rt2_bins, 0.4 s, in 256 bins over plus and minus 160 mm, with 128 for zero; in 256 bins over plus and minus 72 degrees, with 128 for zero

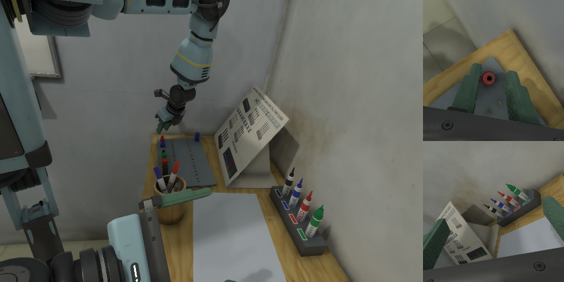R 421 332 244, 7 99 -10, 75 -12 -65, 110. L -208 551 71, -48 -15 -87, -30 95 0, 29. Base. Camera 563 194 503, -68 55 -49, 58 81 11

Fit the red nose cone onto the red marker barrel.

0 128 128 128 128 128 128 0 128 128 116 128 128 128 187 128 128 128
